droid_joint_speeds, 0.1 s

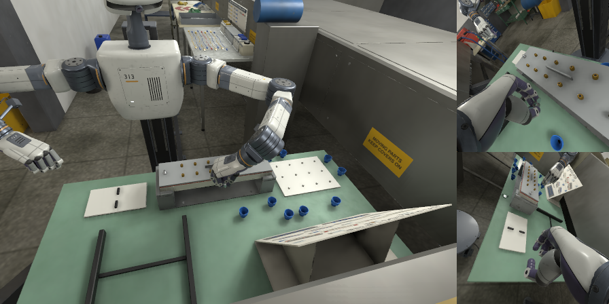R joints 80 88 -73 123 116 -66 -38, 396 -295 174, 0 0 -100, 34 94 0, 10, tips 18 29 106, 18 65 108, 7 44 74, -10 40 66, -22 39 59. L joints 86 53 -85 87 124 -84 -79, 515 230 133, 0 0 -100, 37 93 0, 7, tips 15 -34 124, 24 -57 125, 6 -56 125, -10 -43 56, -22 -42 51. Torso joints 633. Base. Camera 990 97 690, -73 21 -65, 24 97 5

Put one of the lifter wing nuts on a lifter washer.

[0.07, -0.02, 0.06, -0.03, 0.06, -0.11, 0.04, 0.90, 0.000, 0.000, 0.000, 0.000, 0.000, 0.000, 0.000, 0.000, 0.000, 0.000, 0.000, 0.000, 0.000, 0.000, 0.000, 0.36, 0.54, -0.27, 0.21, 0.24, -0.29, -0.37, 1.00, 0.000, 0.000, 0.000, 0.000, 0.000, 0.000, 0.000, 0.000, 0.000, 0.000, 0.000, 0.000, 0.000, 0.000, 0.000, -0.041, 0.000, 0.000, 0.00]
